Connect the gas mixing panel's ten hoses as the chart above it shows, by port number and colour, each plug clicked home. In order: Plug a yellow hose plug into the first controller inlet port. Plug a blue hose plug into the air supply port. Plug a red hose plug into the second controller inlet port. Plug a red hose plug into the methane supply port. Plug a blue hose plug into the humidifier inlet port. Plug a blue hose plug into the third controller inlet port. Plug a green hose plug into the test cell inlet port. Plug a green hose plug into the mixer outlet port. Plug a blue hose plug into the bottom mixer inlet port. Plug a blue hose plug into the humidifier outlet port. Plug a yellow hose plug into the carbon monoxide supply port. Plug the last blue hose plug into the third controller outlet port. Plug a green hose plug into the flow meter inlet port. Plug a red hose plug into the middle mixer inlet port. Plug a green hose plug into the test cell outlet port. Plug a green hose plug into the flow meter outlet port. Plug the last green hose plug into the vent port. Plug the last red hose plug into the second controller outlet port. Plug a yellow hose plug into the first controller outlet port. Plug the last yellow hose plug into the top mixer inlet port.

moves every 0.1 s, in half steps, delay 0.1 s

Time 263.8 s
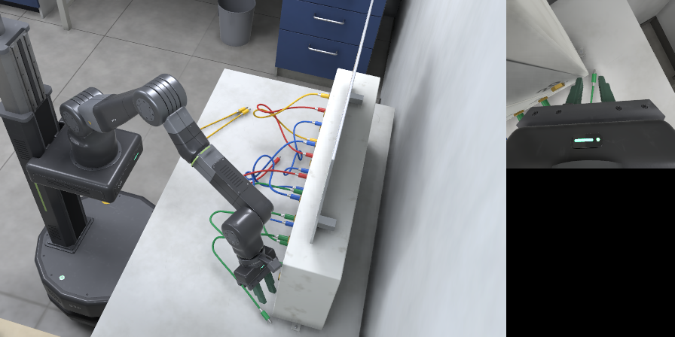C549 R528821415534589471434500425029e456726497

R497540497
R497516501500502500500
R499506502
hold
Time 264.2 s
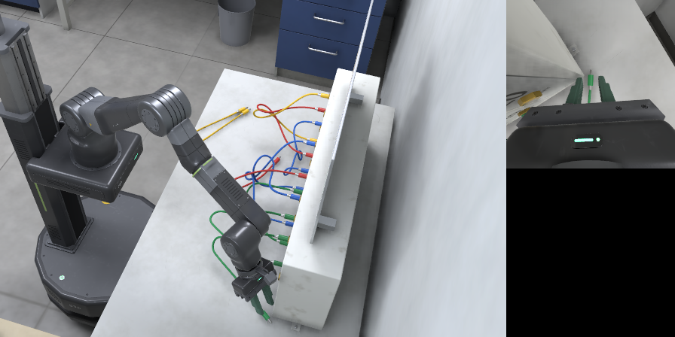C549 R528831414533589469431500428029e459731495

hold
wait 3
R499496504
hold
R499496502
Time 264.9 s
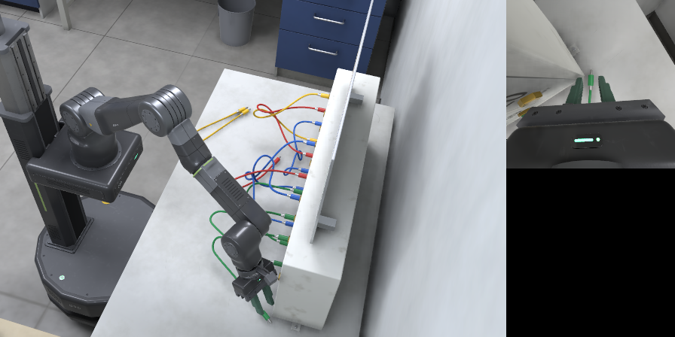C549 R528831414533589469431500428029e459730495

hold
hold
R499512502
R501528503501500503500
R501538503
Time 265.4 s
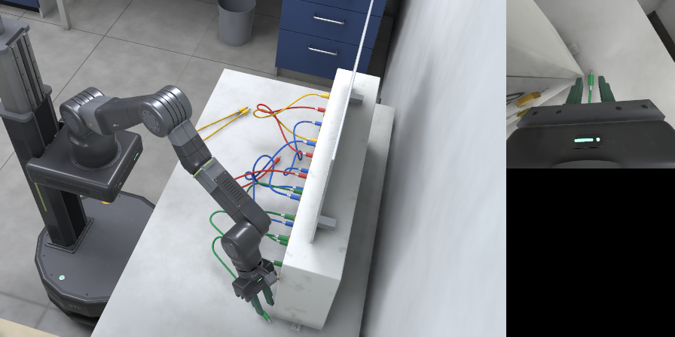C549 R528833414533589469431500428029e459731495

R502536501
R502538501
R500526500500500500500
R500516500500500500471
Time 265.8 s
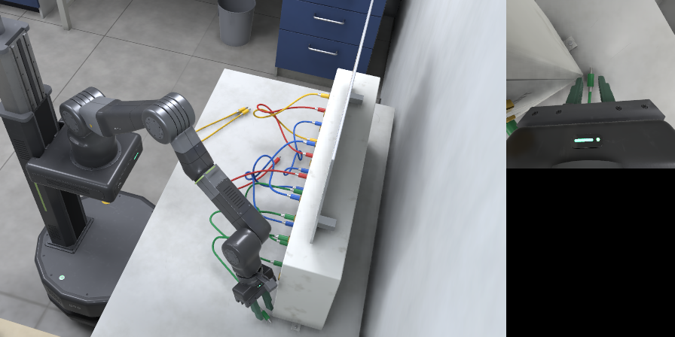C549 R528840414533590470431500427029e461735493

R500504500
hold
hold
hold
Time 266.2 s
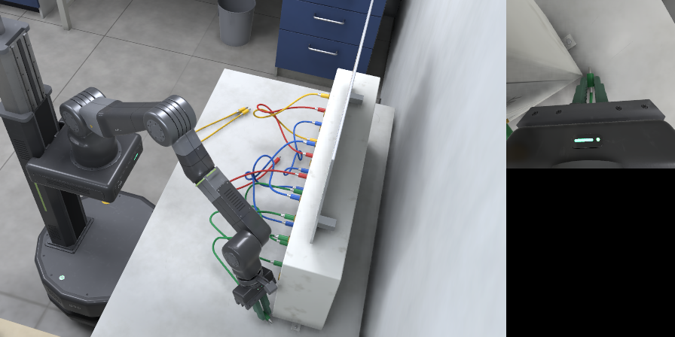C549 R528841414533590470431500427013e462737492

hold
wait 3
R499480502
R499462502
R499438504500498500500
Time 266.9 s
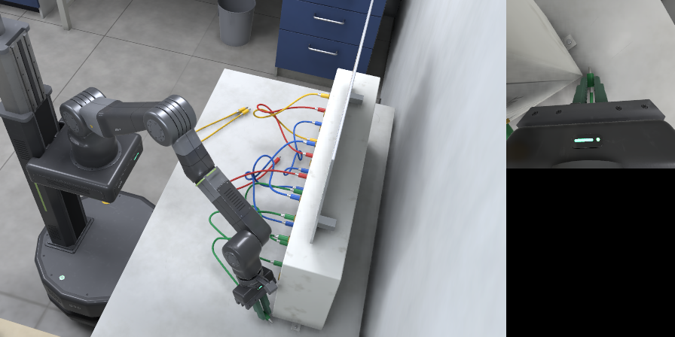C549 R528840414532590470431500427012e461736493

R496420505500496500500
R495400507498494499500
R492388510498490499500
R487384519499486497500
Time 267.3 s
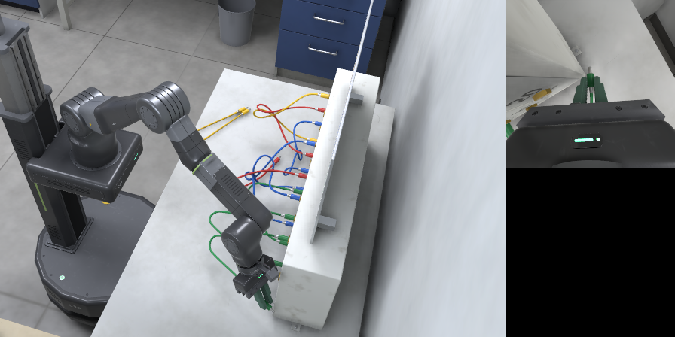C549 R528823414534589470433500425012e457727496

R479392529498480495500
R466434550496466494500
R458484566494454492500
R471526560497454490500
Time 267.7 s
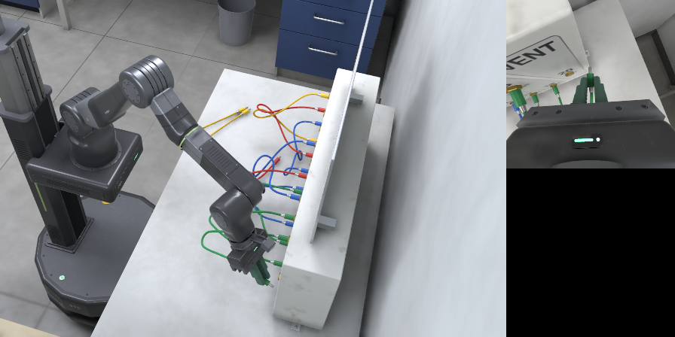C549 R523802421541587474448500415012e446713503

R492546542498462493500
R514536520499476496500
R524512504
R515498499500498500500
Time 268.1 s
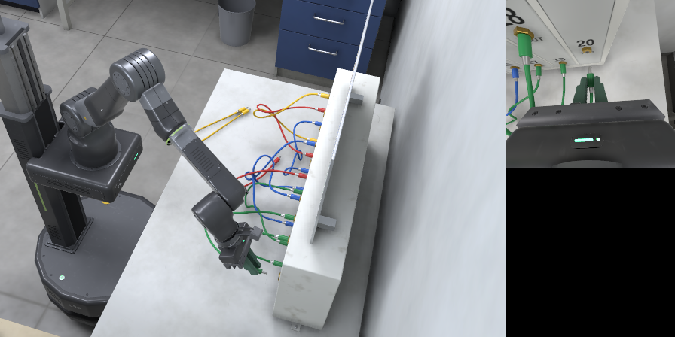C549 R522810430552584486473500404012e444712503

hold
R499498502
hold
hold
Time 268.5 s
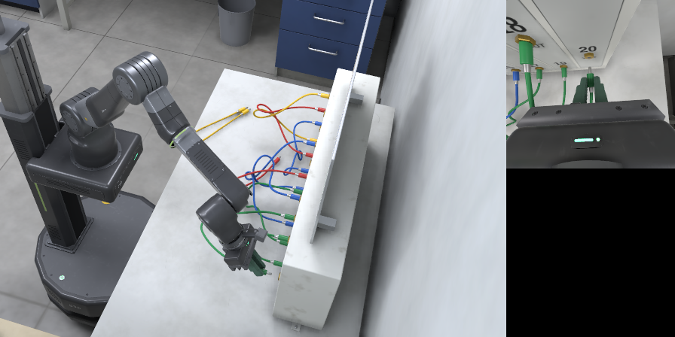C549 R523810430552584486474500404012e445712502

hold
R509498499499500502500
R518498496
R520498496501498503500
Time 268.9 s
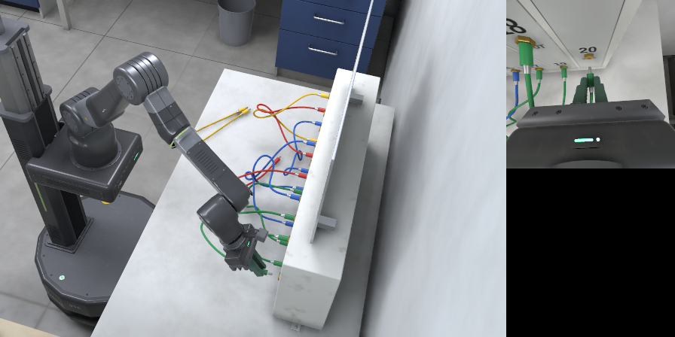C549 R524810429551585486474500404012e445713502

R518496496
R520498496
R522498497
R525496496
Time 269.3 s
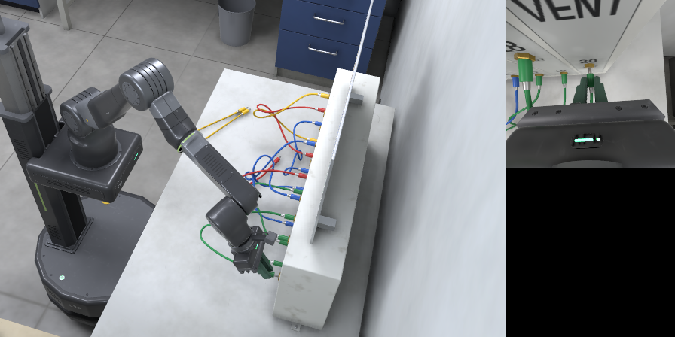C549 R529810428550585487475500403012e448716501

R525498496
R523498495
hold
hold
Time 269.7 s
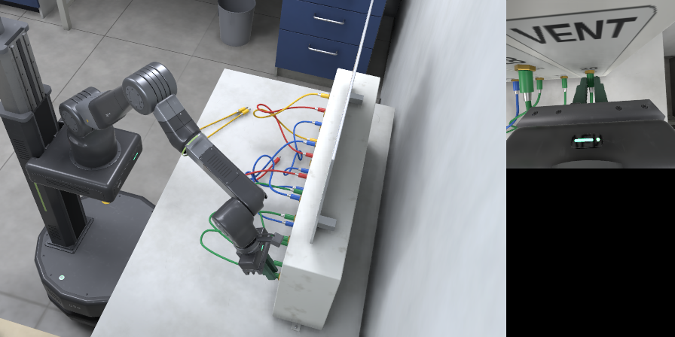C549 R531810427549586488475501403012e450718500

hold
R504496501
R495496502
R494496504
hold
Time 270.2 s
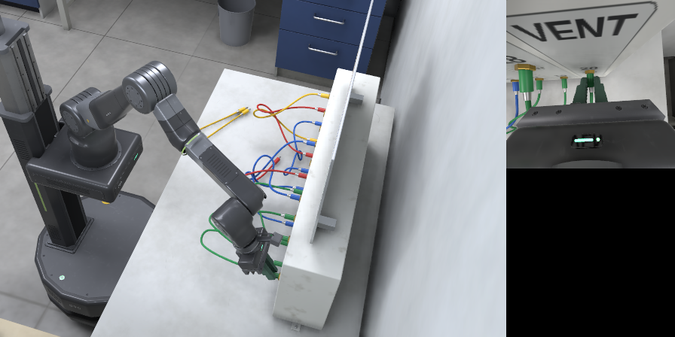C549 R531810427550585487474500403012e450717501

hold
R496496505500500500514
hold
hold
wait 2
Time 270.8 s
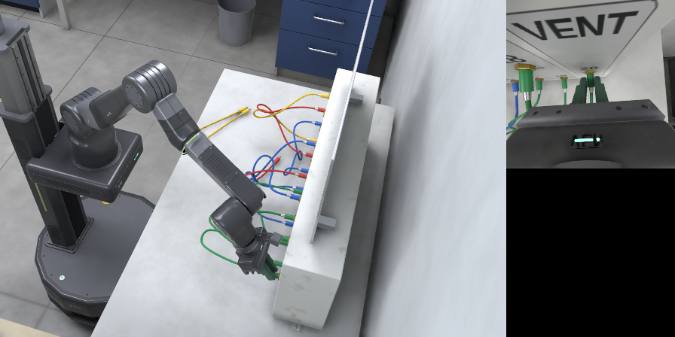C549 R531810428550585486474500403026e449717501

hold
R495492502
R488478504
R485456514500496500500
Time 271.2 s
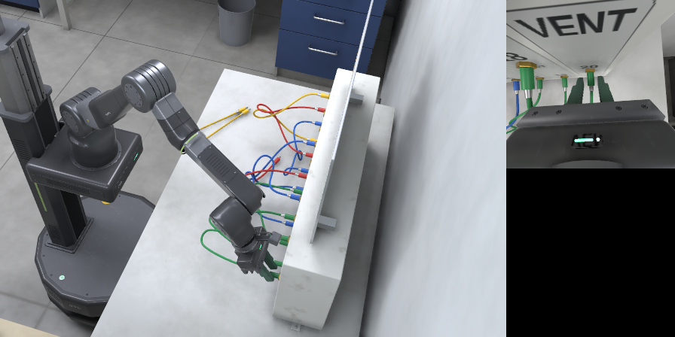C549 R530809428550585487474500403026e449716501

R487434525499492502500
R491420545499488502500
R495416570501484503500
R495422589501480504500
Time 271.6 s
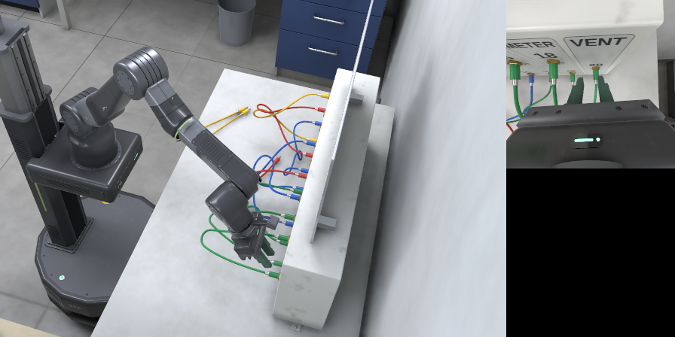C549 R528794435550586490481500402026e442707509

R494436602501478504500
R496450611501480504494
R495464617501480504500
R496474621501478504486
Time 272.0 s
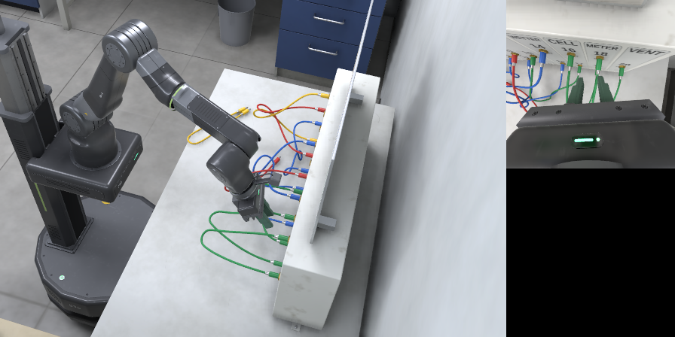C549 R527782455549587497495500400026e437699519

R495484623501478504500
R495494623501478504495
R496502621501478504500
R497510620501480504500
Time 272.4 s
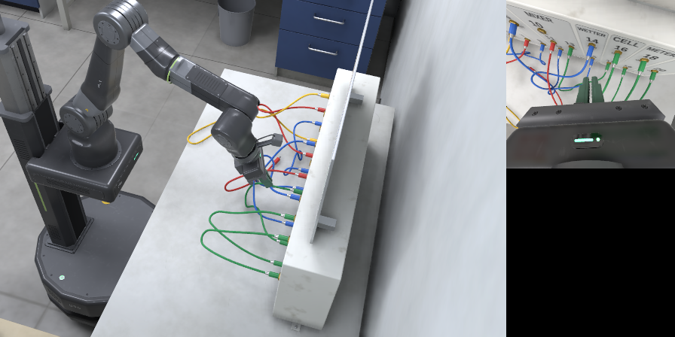C549 R527779482546589505511499401004e431693532

R497518620501480504500
R495528617499480504500
R496536615499480504500
R497544611501480504500
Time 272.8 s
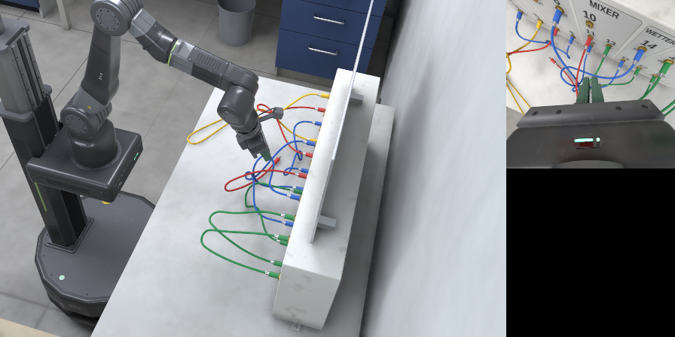C549 R527784511541590511528499404004e428690543

R498554605501480504500
R496566598499480504500
R495576589499482502500
R496586579499482502500
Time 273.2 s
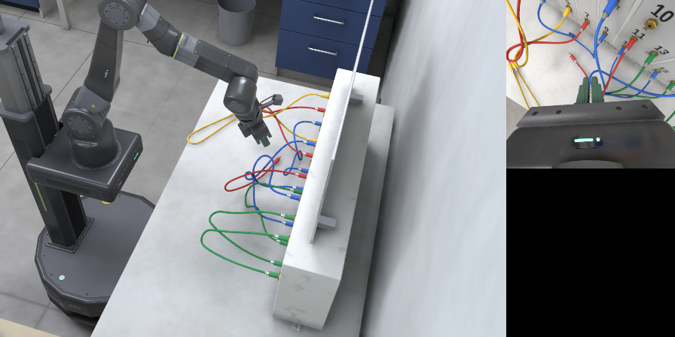C549 R527795531536592516541500409004e431691547

R496596566499484502500
R501602553499486502500
R503606539499488502500
R521588531500492500500
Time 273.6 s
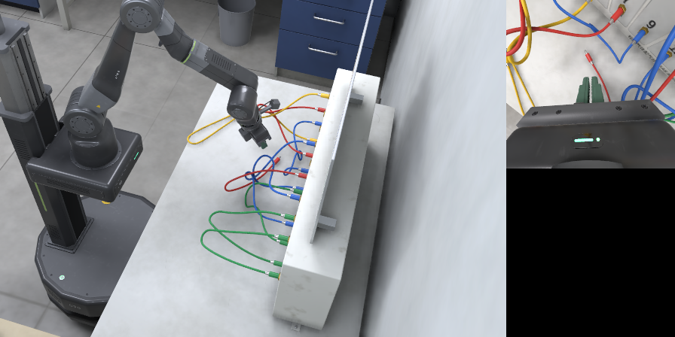C549 R527820548532593519553500415004e447699552

R548552527500496500500
R555524523
R543510517
R526502509
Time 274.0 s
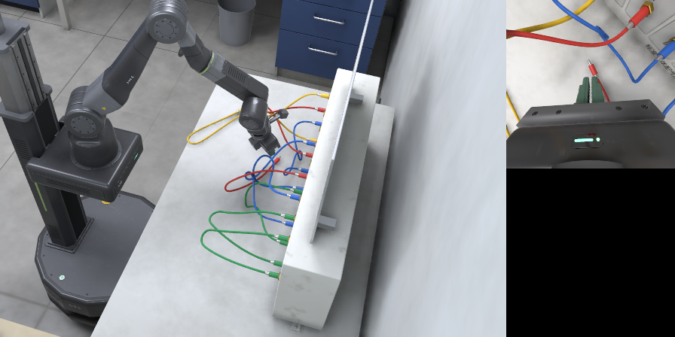C549 R537831553531593520555500416004e458707555

hold
R500500500
hold
hold
